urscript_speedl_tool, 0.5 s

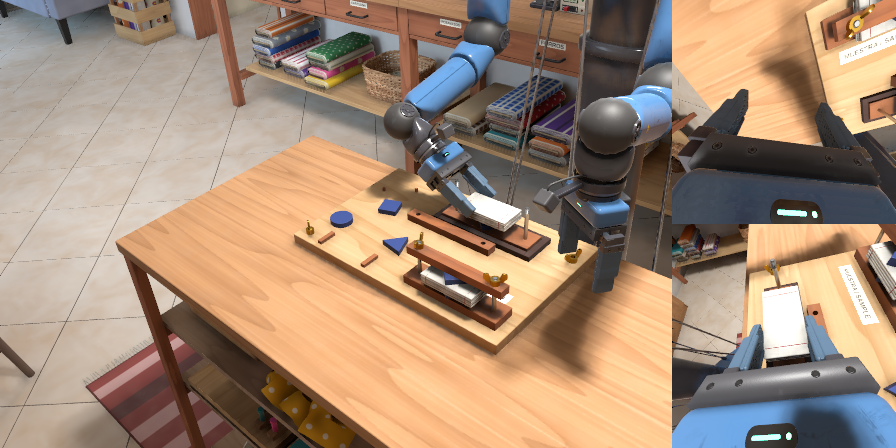R 201 750 1114, 59 54 -60, -71 1 -70, 57. L 305 669 802, -5 100 -6, -20 5 98, 94. Base. Camera 837, -6 57 82, 99 10 0

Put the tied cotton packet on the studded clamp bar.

speedl(in_tool([-0.016, -0.006, 0.011, 0.00, 0.00, 0.00]), a=5) # right
rq_move(59) # right
speedl(in_tool([0.000, 0.000, 0.000, 0.00, 0.00, 0.00]), a=5) # left
rq_move(0) # left
set_base([0.000, 0.000, 0.000])
